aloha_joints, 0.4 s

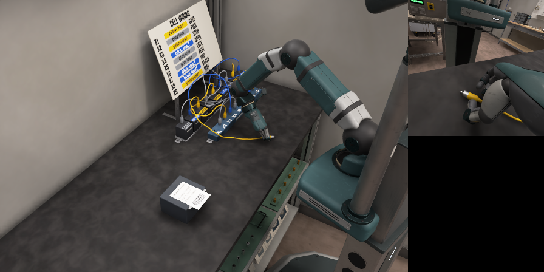R joints 3 56 85 84 -139, 456 -53 12, -27 -38 -88, -82 57 0, 17, tips 17 24 107, 17 69 108, 6 43 75. Torso joints 659. Base. Camera -303 957 1027, 59 -51 -63, -66 -76 0
[0.048, 0.974, 1.492, 1.466, -2.422, 0.18, 0.017, 0.024, 0.107, 0.017, 0.069, 0.108, 0.006, 0.043, 0.075, 0.659, 0.000, 0.000, 0.000]

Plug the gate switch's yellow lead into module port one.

[0.058, 1.006, 1.490, 1.437, -2.423, 0.18, 0.017, 0.024, 0.107, 0.017, 0.069, 0.108, 0.006, 0.043, 0.075, 0.659, 0.000, 0.000, 0.000]
